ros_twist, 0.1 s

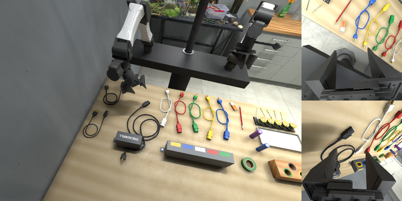R 473 -241 115, 17 55 -82, -37 81 46, 69. L 248 296 237, 43 0 -90, 60 -74 29, 75. Camera 975 -100 707, -60 -9 -80, -24 97 7

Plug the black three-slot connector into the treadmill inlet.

right_twist: {linear: {x: 0.054, y: 0.012, z: -0.063}, angular: {x: 0.02, y: -0.62, z: 1.52}}
right_gripper: {position: 0.066}
left_twist: {linear: {x: 0.000, y: 0.000, z: 0.000}, angular: {x: 0.00, y: 0.00, z: 0.00}}
left_gripper: {position: 0.075}
